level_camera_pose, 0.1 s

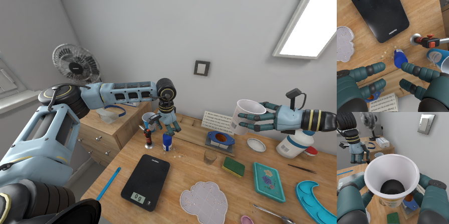R 297 275 321, -62 42 66, 73 0 69, 68, tips 19 -44 131, 19 41 131, -19 39 131, -19 -42 131. L -9 412 360, 0 100 0, -63 0 78, 25, tips 19 21 109, 19 -21 109, -19 -21 109, -19 20 109. Base. Head 23 39. Camera 618, 0 63 77, 100 0 0
R574569330438542566573500569068t500500500i500500500m500500500r500500500 L498603340500600500437500578025t500500500i500500500m500500500r500500500 B500500500 E500500

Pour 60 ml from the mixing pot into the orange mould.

R574569330438542566573500569054t500511500i500481498m500481498r500521498 L498603340500600500437500578026 B532515500
